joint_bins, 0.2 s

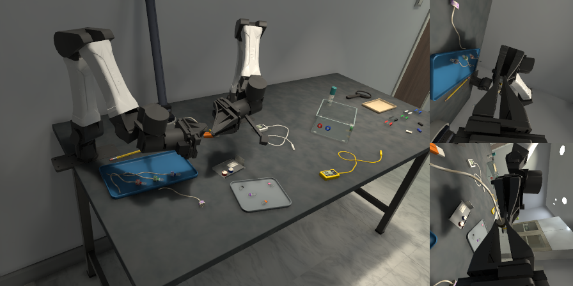R joints 20 -1 146 -42 27 82, 298 -33 172, 12 99 -10, 8 9 99, 16. L joints 32 -7 144 -31 35 -96, 335 -11 171, 2 -99 -16, 15 -16 98, 8. Camera 941 -508 634, -65 54 -54, 57 81 12

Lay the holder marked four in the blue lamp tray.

129 128 128 127 132 133 39 128 128 128 128 128 128 0
